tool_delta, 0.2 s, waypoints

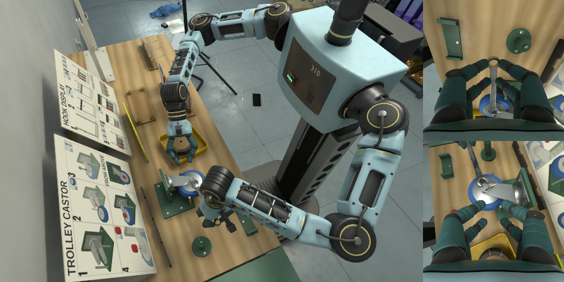R -92 749 468, 11 75 -65, -98 0 -17, 24, tips 18 -20 131, 19 20 131, -19 20 131, -19 -19 131. L 13 771 274, -1 100 1, -87 -1 -49, 13, tips 18 15 131, 19 -15 131, -19 -12 130, -19 11 131. Base. Camera 1672, 0 81 59, 100 -1 0

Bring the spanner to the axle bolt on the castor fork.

R501499501500500500499i500500500m500499500r500500500 L520495496500500500487t501490496i500517492m500517492r500487495 B500500500
